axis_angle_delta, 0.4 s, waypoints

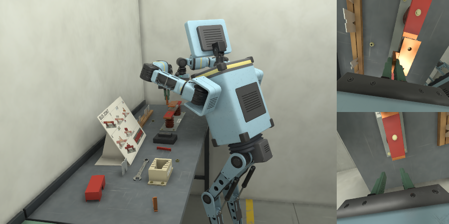R 543 -158 187, 0 1 -100, 86 52 1, 38. L 486 69 174, 1 -1 -100, -85 -52 0, 8. Base. Camera -1003 1587 724, 67 -68 -29, -72 -69 -4

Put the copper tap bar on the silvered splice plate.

right position: 0.0 0.0 0.0; rotation: -0.86 -0.50 0.14 0.1
left position: 0.0 0.0 -0.7; rotation: -0.62 0.78 0.03 0.3; gripper: 0.0
base: 0.0 0.0 0.0
